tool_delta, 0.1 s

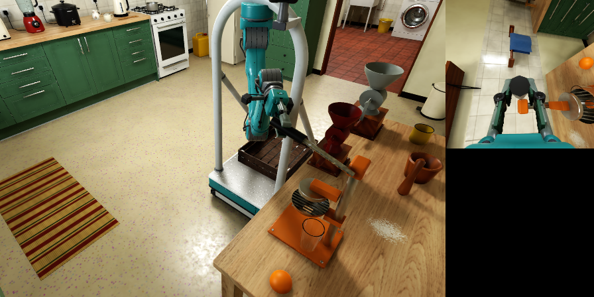R 163 396 595, 3 16 -99, -17 97 15, 27. Camera 1623, 0 62 79, 100 1 0

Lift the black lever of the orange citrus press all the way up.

R496465505487500487492
